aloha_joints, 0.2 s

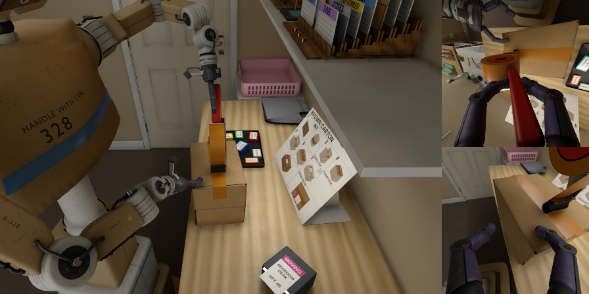R joints 34 3 -82 80 -17 -19 124, 284 188 215, 15 84 -52, 99 -17 2, 70, tips 0 -43 146, 0 44 146. L joints 123 73 -121 117 -60 20 61, 359 329 406, 17 -43 -89, -18 87 -46, 15, tips 0 16 147, 0 -16 145. Torso joints 726. Base. Camera 529 -498 872, -14 79 -60, 99 16 -2
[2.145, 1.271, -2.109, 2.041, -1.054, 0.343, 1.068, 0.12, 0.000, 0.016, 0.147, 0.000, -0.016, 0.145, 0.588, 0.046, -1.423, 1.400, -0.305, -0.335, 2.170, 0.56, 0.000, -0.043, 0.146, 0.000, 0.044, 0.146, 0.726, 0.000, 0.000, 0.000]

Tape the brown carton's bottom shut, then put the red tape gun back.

[2.165, 1.330, -2.115, 1.986, -1.129, 0.378, 0.956, 0.00, 0.000, -0.010, 0.133, 0.000, 0.021, 0.124, 0.589, 0.042, -1.420, 1.383, -0.322, -0.330, 2.185, 0.57, 0.000, -0.043, 0.146, 0.000, 0.045, 0.147, 0.725, 0.000, 0.000, 0.000]
